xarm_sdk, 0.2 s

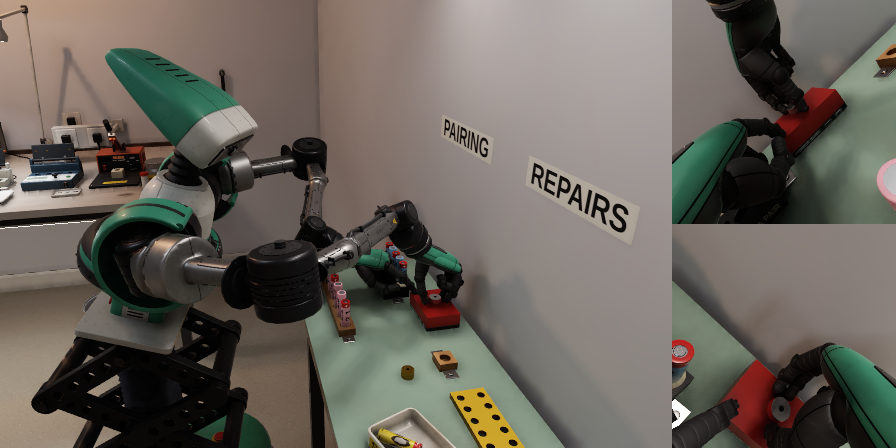R 619 -90 849, 0 -3 -100, 96 28 -1, 31, tips 14 24 124, 24 69 125, 6 70 126, -10 41 62, -21 40 55. L 529 -28 816, 39 -8 -92, -90 16 -40, 0, tips 33 -78 94, 29 -110 121, 5 -40 65, -10 -38 58, -22 -37 54. Base. Camera 368 -998 1402, 5 92 -39, 100 -5 -1
right.set_servo_cartesian([619.1, -89.8, 848.9, -179.4, 1.7, 106.5])
right.set_gripper_position(270)
right.move_thumb(14.5, 23.9, 124.1)
right.move_index(24.3, 69.1, 125.2)
right.move_middle(6.3, 69.6, 125.6)
right.move_ring(-9.8, 41.0, 61.8)
right.move_little(-21.4, 39.5, 55.4)
left.set_servo_cartesian([529.3, -27.9, 815.9, -156.5, -0.3, -100.4])
left.set_gripper_position(0)
left.move_thumb(32.9, -77.8, 94.5)
left.move_index(28.7, -109.8, 121.4)
left.move_middle(4.9, -39.9, 64.5)
left.move_ring(-9.8, -37.8, 58.3)
left.move_little(-22.2, -37.4, 54.2)
base.move(0.0, 0.0, 0.0)

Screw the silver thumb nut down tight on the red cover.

right.set_servo_cartesian([619.7, -90.0, 848.1, -179.0, 1.1, 129.2])
right.set_gripper_position(265)
right.move_thumb(14.5, 24.1, 124.1)
right.move_index(23.3, 68.9, 125.2)
right.move_middle(6.2, 69.8, 125.6)
right.move_ring(-9.8, 41.7, 64.0)
right.move_little(-21.5, 39.5, 58.9)
left.set_servo_cartesian([528.9, -27.4, 811.6, -157.6, -0.1, -100.4])
left.move_thumb(32.9, -77.7, 94.5)
left.move_index(28.5, -101.9, 124.3)
left.move_middle(4.9, -39.9, 64.4)
left.move_ring(-9.8, -37.9, 58.2)
left.move_little(-22.1, -37.4, 54.1)
base.move(0.2, -0.1, 0.0)
